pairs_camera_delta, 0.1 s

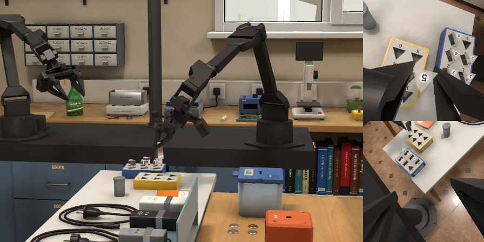R -344 -80 1938, 57 78 -25, -63 23 -74, 66. L -72 74 1795, -49 83 28, 13 -24 96, 23. Camera 506, -1 -98 -18

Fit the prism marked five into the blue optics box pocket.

R: position x=+0 y=+0 z=+0 rotation rx=+0.0 ry=+0.1 rz=-0.1 | L: position x=-23 y=-10 z=+32 rotation rx=+1.9 ry=-0.1 rz=-1.6 grip=-5
